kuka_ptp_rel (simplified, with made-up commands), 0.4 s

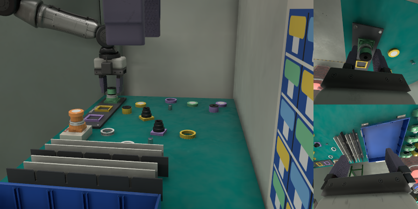R joints 28 46 -50 121 50 -98 57, 385 -228 280, 0 0 -100, 0 -100 0, 94. L joints -35 15 13 105 20 -73 82, 157 391 53, 0 0 -100, 100 1 0, 41. Torso joints 605. Base. Camera 467 -595 302, -15 95 -29, 99 16 -1

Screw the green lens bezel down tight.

R: PTP_REL {A1 0.07, A2 -0.03, A3 0.03, A4 0.03, A5 0.05, A6 -0.08, A7 0.03}
L: PTP_REL {A1 5.79, A2 -14.63, A3 14.06, A4 0.30, A5 -7.10, A6 -5.36, A7 29.54}
L: GRIP(24.4)
